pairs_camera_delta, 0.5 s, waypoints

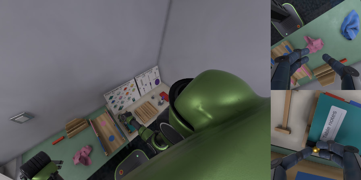R -135 360 1016, 0 64 76, 88 36 -31, 10, tips 0 -16 129, 12 9 131, -12 13 131. L -498 469 558, 0 64 77, -100 5 -4, 32, tips 0 25 145, 12 -24 147, -12 -24 147. Base. Head -39 50. Camera 1814, 0 -64 -77

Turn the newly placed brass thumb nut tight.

R: position x=-1 y=+0 z=+0 rotation rx=+0.4 ry=+0.3 rz=+0.6 grip=+11 thumb thumb_x=+0 thumb_y=-4 thumb_z=+0 index index_x=+0 index_y=+9 index_z=+0 middle middle_x=+0 middle_y=+5 middle_z=+0 | L: position x=+0 y=+0 z=+0 grip=+1 thumb thumb_x=+0 thumb_y=+0 thumb_z=+0 index index_x=+0 index_y=+0 index_z=+0 middle middle_x=+0 middle_y=+0 middle_z=+0 | base forward=+0 left=+0 turn_left=+0.0
